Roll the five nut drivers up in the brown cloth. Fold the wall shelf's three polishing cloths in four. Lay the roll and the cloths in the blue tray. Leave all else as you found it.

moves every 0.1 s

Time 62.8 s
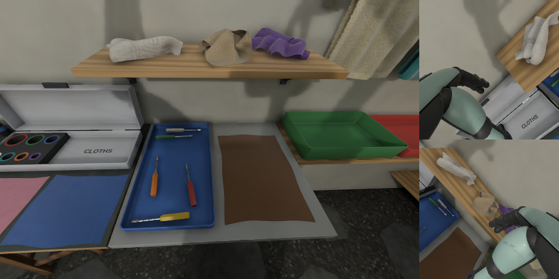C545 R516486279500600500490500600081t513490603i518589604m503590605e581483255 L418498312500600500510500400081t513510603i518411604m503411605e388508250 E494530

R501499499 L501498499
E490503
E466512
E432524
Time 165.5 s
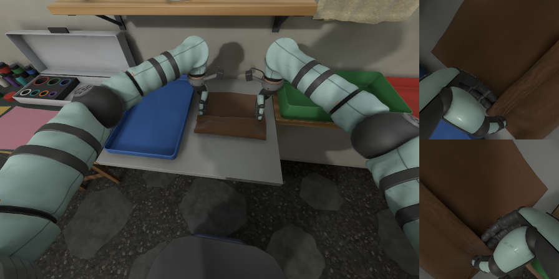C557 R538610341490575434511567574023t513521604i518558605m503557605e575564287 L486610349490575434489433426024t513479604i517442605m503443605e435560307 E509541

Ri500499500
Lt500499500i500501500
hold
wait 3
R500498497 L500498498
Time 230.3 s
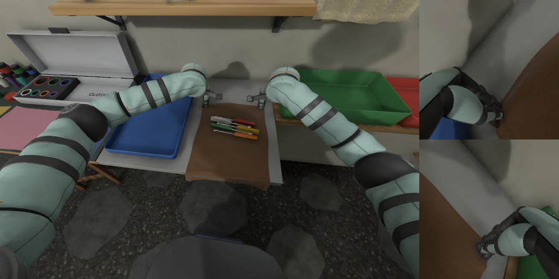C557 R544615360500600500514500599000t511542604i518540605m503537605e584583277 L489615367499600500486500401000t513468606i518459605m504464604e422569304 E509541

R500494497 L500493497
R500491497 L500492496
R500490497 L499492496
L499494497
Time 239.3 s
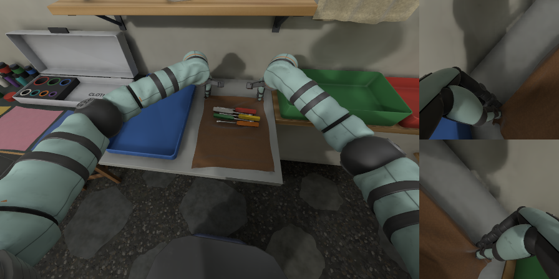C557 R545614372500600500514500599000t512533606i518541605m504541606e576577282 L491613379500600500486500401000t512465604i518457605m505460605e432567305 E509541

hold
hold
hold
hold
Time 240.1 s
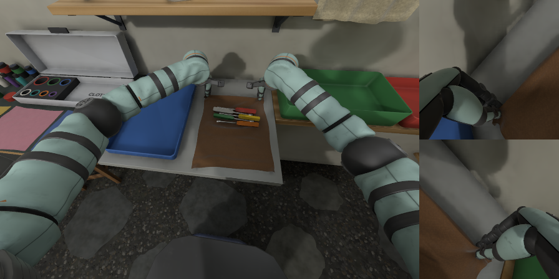C557 R545612372500600501514499599000t512533606i518541605m504541606e577577282 L491612379500600501486501401000t512465604i518457605m505460605e431567305 E509541

R500487495502499499500 L500488495502500500500
R499486494502499499500 L499486494503499500500
R498486494503500500500 L499486493503499499500
R499487493503500500500 L499487492503500499500
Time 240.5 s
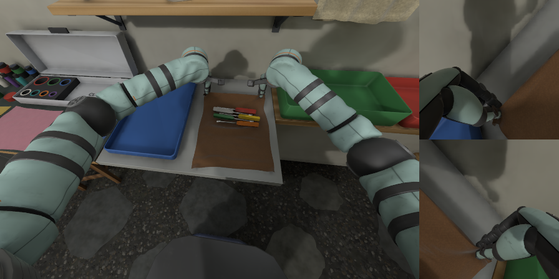C557 R544608370501600504513496599000t512533606i518541605m504541606e579577281 L491608377500600505487505401000t512465604i518457606m505460605e428566305 E509541

R499487492503500499500 L499488492503500500500
R499488491504499499500 L499488491503500500500
R499489490505499500500 L499489490504500499500
R499490488505500500500 L498490489505500499500
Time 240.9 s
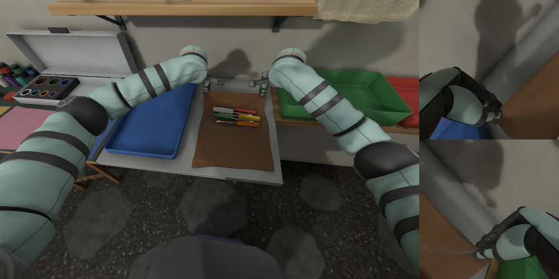C557 R544603367501599510512490599000t512533606i518541605m504541606e583578279 L490603374501600510487510401000t512465604i518457606m505460605e424565305 E509541

R498490487505500499500 L498490487506500500500e490497498
R498491486505500499500 L498491486506500500500
R498492485506500499500 L498492485505500499500
R498495485506500499500 L498495485505500499500
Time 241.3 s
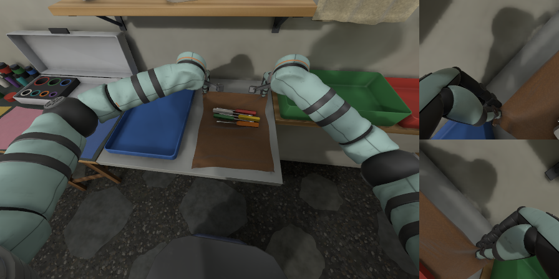C557 R543599361503598520512480597000t512533606i518541605m504541606e587581276 L489599369502598520487520403000t512465604i518457606m505460605e418565303 E509541

R498496486505500499500e509504494 L498496486505500499500
R498498486505500500500 L498498486505500499500
R498499486505500500500 L498500485505500500500
R498500485505500499500 L498500485505500500500
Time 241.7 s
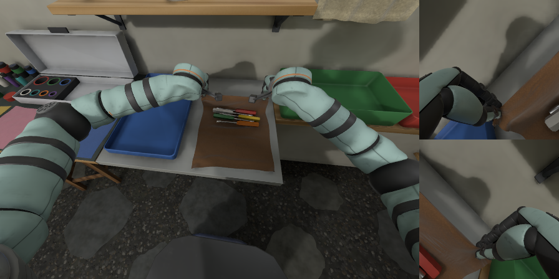C557 R542598356503596528512472595000t512533606i518541605m504541606e591584272 L489599363503596528487528405000t512465604i518457606m505460605e414566302 E509541

R498501485505500499500 L498500485505500499500
R498502486505500499500 L498501486505500499500
R498502488504500499500 L499502488505500500500
R499502490503500500500 L499502491503500500500
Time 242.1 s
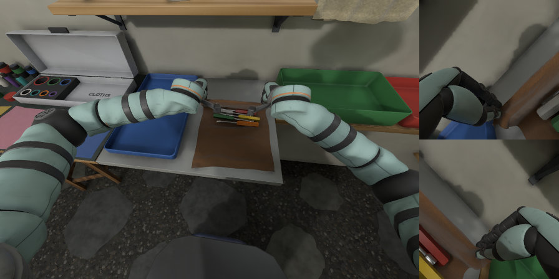C557 R542600350505594535512465593000t512533606i518541605m504541606e593588269 L488600357504594535488535407000t512465604i518457606m504460605e411570300 E509541

R499501493503500500500 L499502493502500500500
R499500496
L500499498
hold
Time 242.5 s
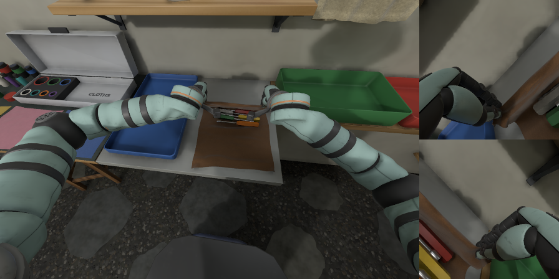C557 R541600349505593537512463592000t512533606i518541605m504541606e594589267 L488600356504593537488537408000t512465604i518457606m504460605e410571299 E509541

hold
hold
hold
R500499497 L500499497501500499500
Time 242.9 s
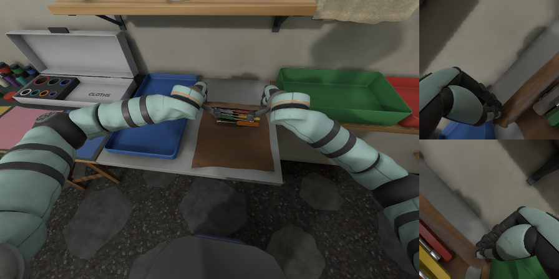C557 R541600349505593537512463592000t512533606i518541605m504541606e594589267 L488600356504593537488537408000t512465604i518457606m505460605e410571299 E509541

R500500495501500500500 L499500495502500499500
R499502493503500500500 L499501492503500500500
R499503491503500500500 L499503491503500500500e498503498
R499504489504500499500 L499504490503500499500e497504497
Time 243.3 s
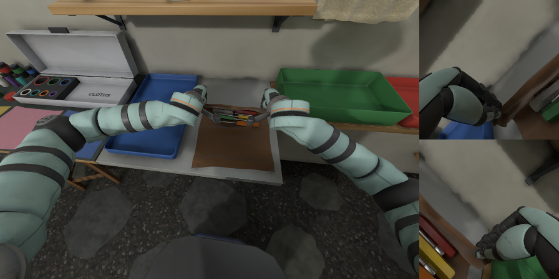C557 R541602346505592540512460591000t512533606i518541605m504541606e595591265 L488602353505591540488540409000t512465604i518457606m504460605e409572298 E509541

R499505489504500499500 L498505489504500499500e497507496
R499505489504500499500 L499506488505500500500
R499505489504501500500 L499505489504500500500
R499505489504501500500 L499505489504500499500
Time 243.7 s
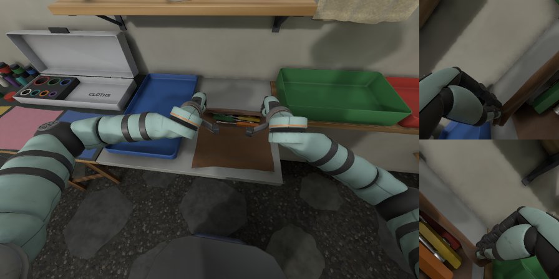C557 R541605342506589545512454588000t512533606i518541605m504541606e596595261 L487604349506589546488546412000t512465604i518457606m505460605e407576296 E509541

R499506489504500499500 L499506489504500499500
R499506490505500499500e504503493 L499506489505500500500
R499506490505500500500 L499506490505499500500
R499505490504500500500 L499505491504500499500
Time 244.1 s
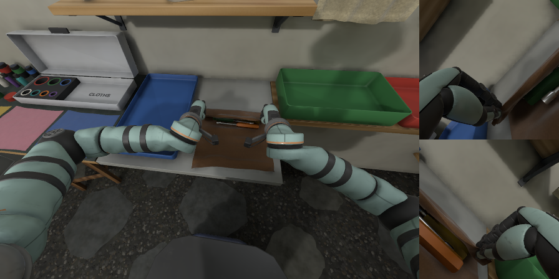C557 R540608338507585552512448585000t512533606i518541605m504541606e598597257 L487608345507585552489552415000t512465604i518457606m505460605e406581294 E509541

R499505491503500499500 L500504491503500499500
R499503493503500499500 L500504493503500500500
R500502495 L499503495502500500500
hold
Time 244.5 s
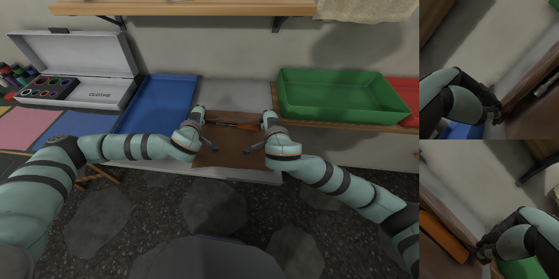C557 R540610335508583555511445583000t512533606i518541605m504541606e598599255 L486610342507583555489556418000t512465604i518457606m504460605e406583292 E509541

hold
hold
hold
hold
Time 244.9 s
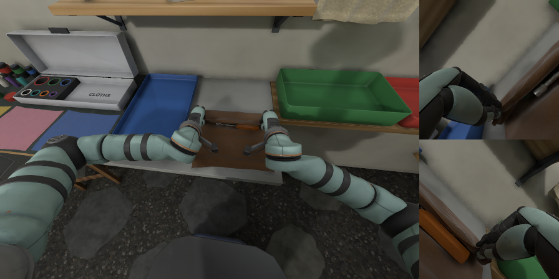C557 R540610335508583555511445583000t512533606i518541605m504541606e598599255 L486610342507583555489556418000t512465604i518457606m504460605e406584292 E509541

R499498500
hold
hold
hold
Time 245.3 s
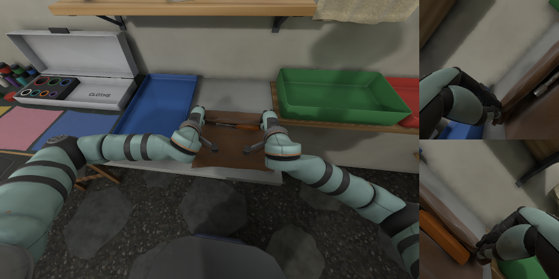C557 R540610335507583555511445583000t512533606i518541605m504541606e598599255 L486610342507583555489556418000t512465604i518457606m504460605e406584292 E509541

R500499496502500500500 L500499496502500500500
R500500493504500500500 L500499493503500500500
R500500492504499500500 L500500492503500500500e500502499
R500500492503499499500 L500500493503500500500
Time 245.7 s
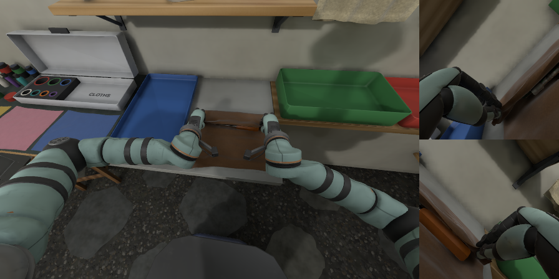C557 R540610333507581559510441580000t512533606i518541605m504541606e599600253 L486611340508581558489559420000t512465604i518457606m504460605e405585291 E509541

R500500493503500499500 L500500493503500500500
R499500494503500500500 L500500494503500499500
R499500495502500500500 L500500496
L500499498501500500500
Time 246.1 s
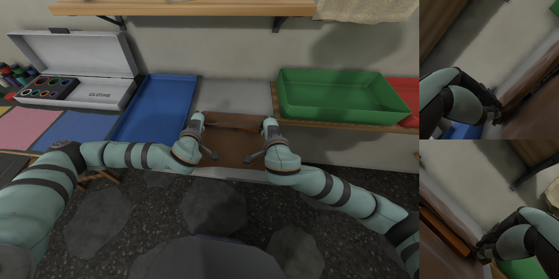C557 R540611331508579561510438578000t512533606i518541605m504541606e600601251 L486611338508579561490562422000t512465604i518457606m504460605e405586290 E509541

hold
hold
hold
Rt504533484i497481489m501489493 Lt504474486i498518491m500508494
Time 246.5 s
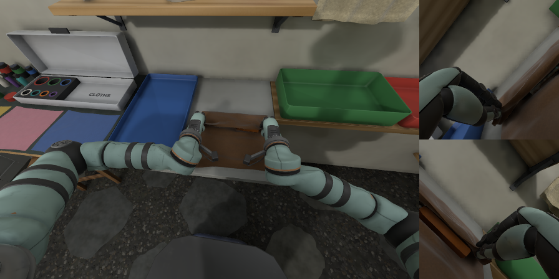C557 R540611331508579561510438578000t512533606i518541605m504541606e599602251 L486611338508579561490562422000t512465604i518457606m504460605e405587290 E509541

Rt502517493i499493496m500499497 Lt502487494i499506496m499499498
Rt501497498i500510501m500508498 Lt501506499i500491500m500489500
Rt501487499i500515501m501513500 Lt501514500i500489499m500487500
Rt501485499i499517500m501513499 Lt501517501i500486500m501486500
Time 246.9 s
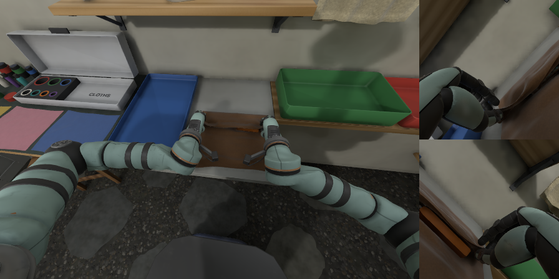C557 R540611331508579561510438578011t513528605i518552606m504550605e599602251 L486611338508579561490562422011t513472604i518448605m503450605e405587290 E509541

Ri499510499m500511500 Lt500511501i500491500m500490500
Rt500496500i499503499m500506500 Lt500504500
Rm500502501 Li500499500
hold
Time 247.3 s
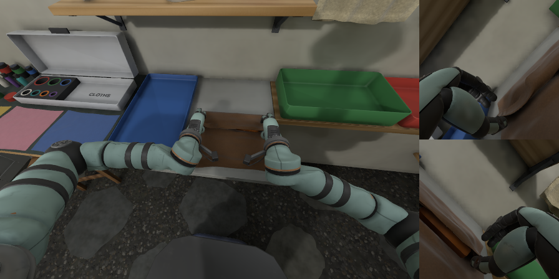C557 R540611331508579561510438578025t513520605i517558605m504558605e599602251 L486611338508579561490562422025t513479604i518442605m503442605e405587290 E509541

hold
hold
R500495498499500500500t500498500i500502501m500502500 L499494497498500501500m500501500
R500492496497500500500t500496500i500504501m500504500 L499490494496500501500
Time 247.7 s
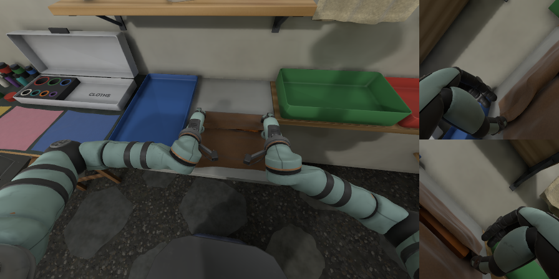C557 R540610331508580560510439579026t513520605i517559606m504559606e599601251 L486610338508580560489560421025t513479604i518442605m503442605e405586290 E509541

R500489493495501501500i500503500 L500488493493501501500
R500487491493501501500e498498505 L500487494491501501500
R500488491491500501500 L502488497490500501500
R502489490490500501500 L505492500489500502500e509491509
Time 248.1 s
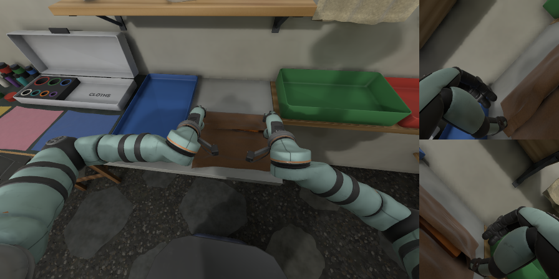C557 R540606328507585552511448584032t513517605i517561605m504561606e599601252 L486606336507587549488550414025t513479604i518442605m503443605e406584292 E509541

R504490490490501501500 L510494501489500502500e513492511
R505491490490500501500 L513494501488500502500e517494511
R506491490489500502500 L515494501488500502500
R507492490489500502500 L516495502489500501500
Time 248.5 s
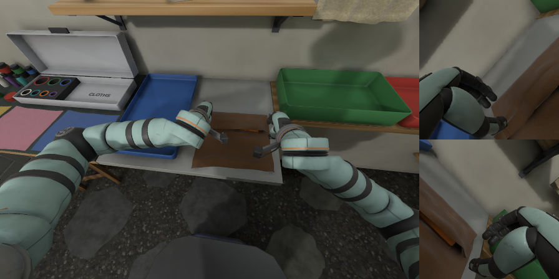C557 R542602322504593535513464593032t513517605i517561605m504562606e597601253 L493604336504595531487531406025t513479604i518442605m503443605e412581296 E509541

R508494489490500501500 L516496502489500501500
R508495489490501501500 L516497501488500502500
R507495488490501501500 L515498501488500501500
R507496487490500501500 L514498502489500501500
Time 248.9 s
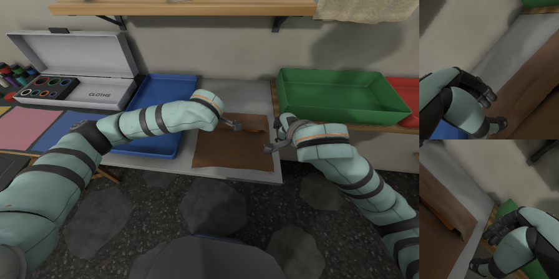C557 R545601318503597522514477596032t513517605i517561605m504562606e596602253 L499604337502599515486515402025t513479604i518442605m503443605e421579300 E509541

R506497485490500501500e503496501 L513501502489500502500
R506497484490500501500e505494502 L513502502489500502500
R506497485491500501500e505495501 L511503502489500501500
R505498486492500501500 L510504503491500501500
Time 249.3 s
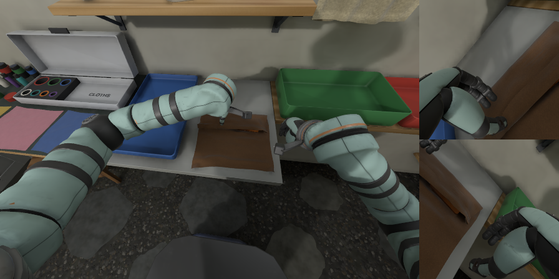C557 R549601310501600507514493599032t513517605i517561605m504562606e598600253 L505606338499600496486495401025t513479604i518442605m503443605e429577302 E509541

R504498489493500501500 L508503502493500500500
R503498491495500501500e511488502 L505502500495500500500
Re508490502 L502500500
hold
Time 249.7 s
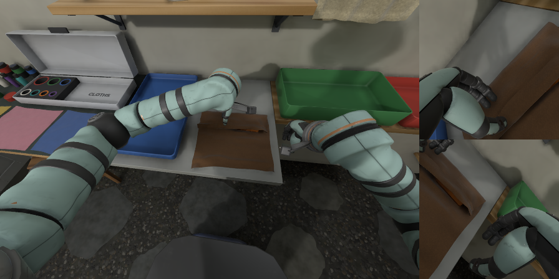C557 R550600307500600501514499599032t513517605i517561605m504562606e602596254 L507607338498599490486489402025t513479604i518442605m503443605e433576303 E509541

L499498499500500500500
hold
hold
L500498497t500504500i500496500m500495500
L500498496499500500500t500510500i500491500m500490500
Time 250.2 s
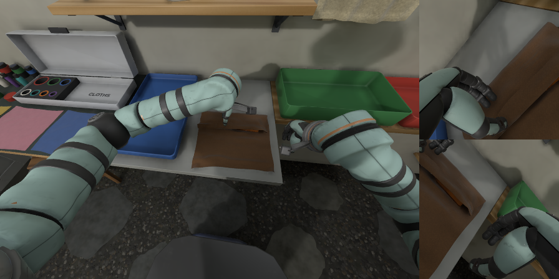C557 R550601307500600501514499599032t513517605i517561605m504562606e603596254 L507607337498599489486489402029t513481604i518440605m503440605e433576303 E509541

L499499495497500500500
L499500494496500501500
L499501494497500501500
L500501495497500500500
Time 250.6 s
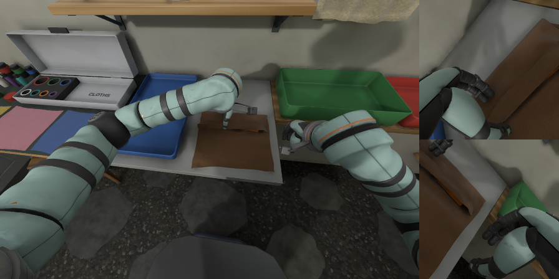C557 R550601307500600501514499599032t513517605i517561605m504562606e603596254 L507608335497599484486484402043t513489604i518433605m503433605e433576303 E509541

L499502496
L499503497
hold
hold
hold
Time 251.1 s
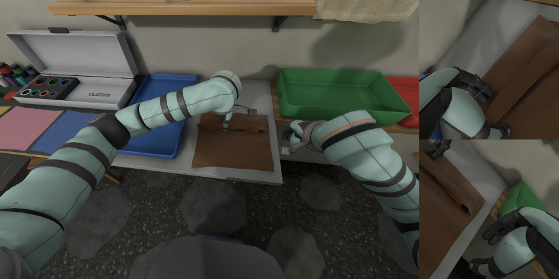C557 R550601307500600501514499599032t513517605i517561605m504562606e603596254 L507609335497599483486483402044t513489604i518433605m503433605e433577303 E509541

L499499494
L498499489
L498499489
L498499489
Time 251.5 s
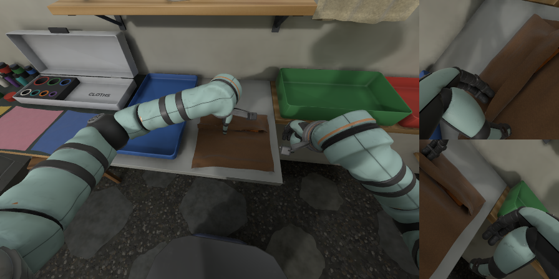C557 R550601307500600501514499599032t513517605i517561605m504562606e603596254 L507609331498599483486483402044t513489604i518433605m503433605e432577303 E509541

L498498488
L497498488
L498498489
L498498489
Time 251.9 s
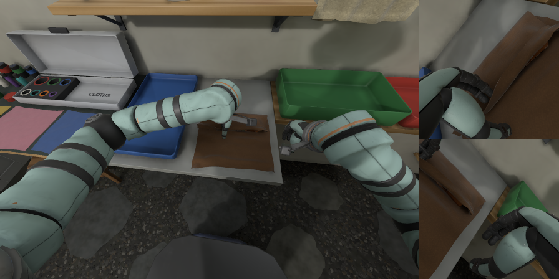C557 R550601307500600501514499599032t513517605i517561605m504562606e603596254 L506609327498599483486483402044t513489604i518433605m503433605e431577303 E509541

L498499489
L498500489
L498501489
L498501489
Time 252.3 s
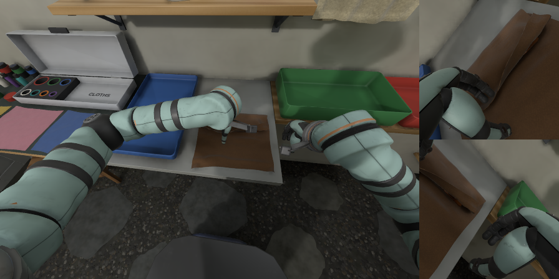C557 R550601307500600501514499599032t513517605i517561605m504562606e603596254 L505610323498599483486483402044t513489604i518433605m503433605e429577303 E509541

L498500489
L498500488
L498499489
L498498491
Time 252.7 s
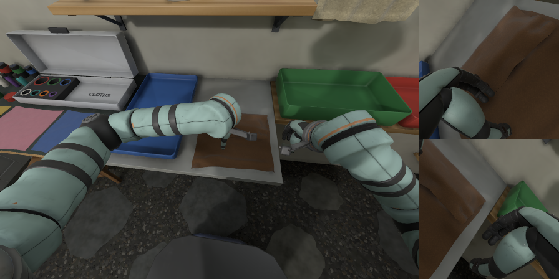C557 R550601307500600501514499599032t513517605i517561605m504562606e603596254 L505611318497599483486483402044t513489604i518433605m503433605e429577303 E509541

L498495492
L497492492
L497489494
L497487495
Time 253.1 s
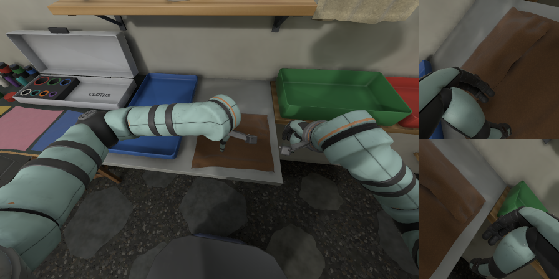C557 R550601307500600501514499599032t513517605i517561605m504562606e603596254 L504608315498599483486483402044t513489604i518433605m503433605e428574303 E509541

L498491497
L499496498
hold
hold
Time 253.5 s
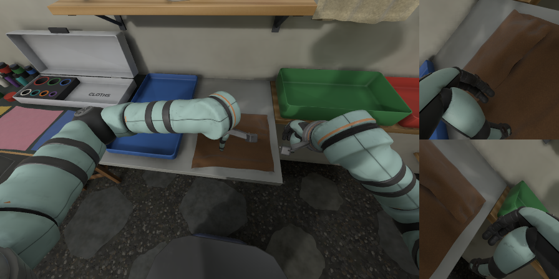C557 R550601307500600501514499599032t513517605i517561605m504562606e603596254 L503606314498599483486483402044t513489604i518433605m503433605e428572304 E509541

R497499497t500501500 L496498498t500497500i500502500m500502500
R495500495 L493497497501500500500t500494500i500505500m500504500
R493500493 L489496496502500499500m500504500e490503497
R491501492499500500500e502493504 L485496494503500499500t500496500i500504500m500504500e487504496
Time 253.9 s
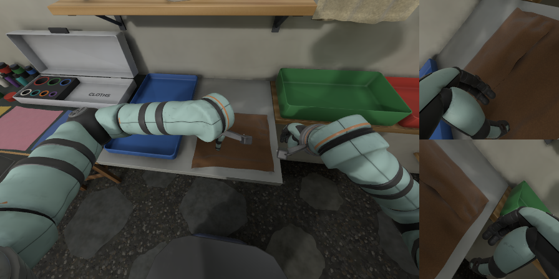C557 R548602305500600501514500599031t513518605i517561605m504562606e602596254 L500605313498599485486485402035t513484604i518437605m503437605e425572303 E509541

R490502491e504489506 L483497493503500500500t500494500i500504500m500501500
R490503491e501494505 L483497493503500500500t500500501i500501500m500501500
R489504491e497500504 L483498493503500500500t500495500i500504500m500502500
R489505492e495502503 L483499492504500500500t500501500i500499500m500501500
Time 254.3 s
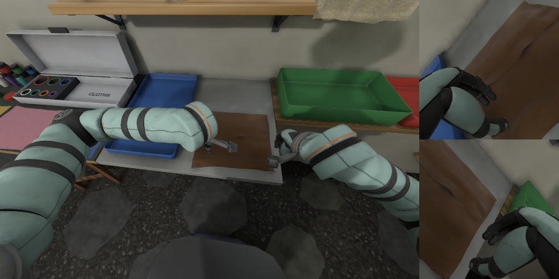C557 R543604302500600500514500599031t513518605i517561605m504562606e603592256 L492605310499600490486490401028t513481605i518441605m503439605e417572302 E509541

R490506492e494504501 L484500491504500499500
R490506492e493506501 L484502491504500499500
R491506492e493507500 L486505492504500500500
R492506494e493507499 L488507493504500500500
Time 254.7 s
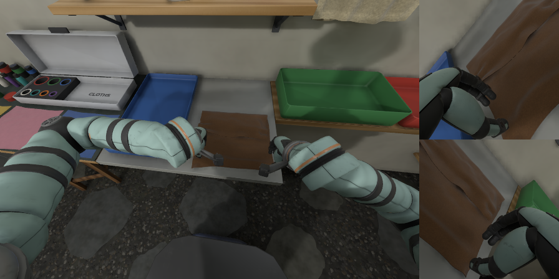C557 R539607299500600500514500599031t513518605i517561605m504562606e601595257 L486607307500600497486497401031t513482604i518439605m503439605e411574299 E509541

R494505495e494506499 L491506494503500500500
R496503496e496504500 L494504495502500500500
Re497502500 L497502497
hold
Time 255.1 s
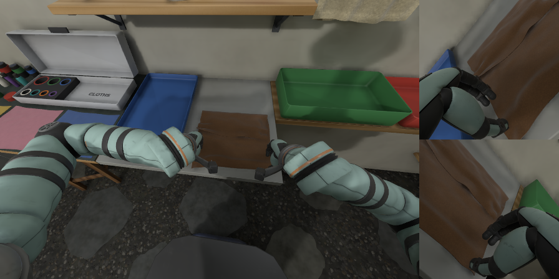C557 R538609298500600500514500599031t513518605i517561605m504562606e600596256 L484609306500600499486499401031t513482604i518439605m503439605e408576296 E509541

hold
L500498499
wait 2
R499500500500500499500 L500500497501499500500
R499503501500499499500 L500502495
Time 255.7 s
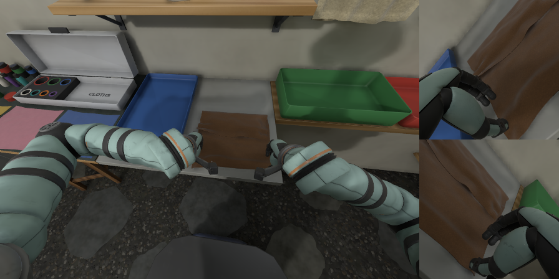C557 R538610298501600500513500599031t513518605i517561605m504562606e600596256 L484610305500600500487500401031t513482604i518439605m503439605e408576296 E509541

R500505501500498500500 L500505494501498500500
R501507501500498500500 L500507493
R500508501 L501507495500498500500
R499507500500499500500 L500508497
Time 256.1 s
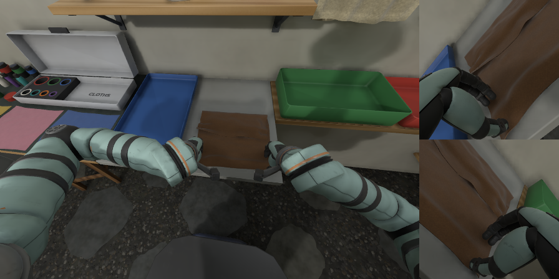C557 R538614299501600499511501599031t513518605i517561605m504562606e599600253 L484613304500600501489501401031t513482604i518439605m503439605e409578296 E509541

R499506500 L500507498
R500504499 L500504499
hold
L500499499
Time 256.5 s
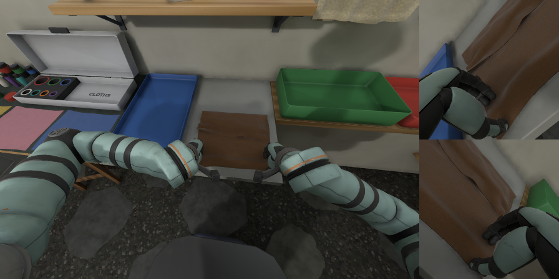C557 R538615299500600500511500599031t513518605i517561605m504561605e600601252 L484615304500600500489500401031t513483604i518439605m503439605e409580295 E509541

hold
Rt500499500m499500500
hold
R499500499 L500500499
hold
R500500499
Ri501500500 L500501499
hold
Rt499499500 L500500499
Rm500499500 Lt500500501m500500501
hold
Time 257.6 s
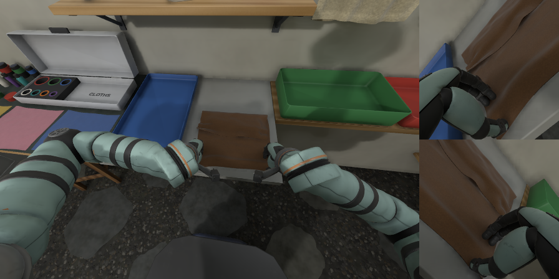C557 R538615300500600500511500599031t513517604i518561605m503561605e599601252 L484615304500600500490500401031t513483605i518439605m503439605e409581295 E509541

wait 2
Rm501500501 L500501499
hold
Rt500503500i500498500m500498500 Lt500495500i500502500m500503500
R500501500t500505500i500495500m500495500 Lt500493500i500504501m500505500
L500500500i500504500m500505499
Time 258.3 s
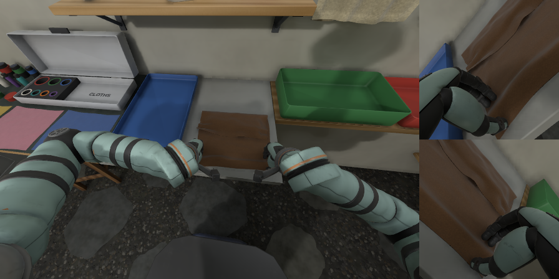C557 R538615300500600500511500599026t512520605i518558605m504558605e600601252 L484615304500600500489500401025t512479605i518441606m503442605e409580296 E509541

R500500500t500505500i500496500m500495500 Lt500493499i500505500m500506500
R500500501t500505500i500496500m500495500 L500501501t500493499i500506500m500505500
Ri500496500m500495500 Li500505500m500505500
R500500500t500504500i500496500m500495500 L500500500i500506500m500505500
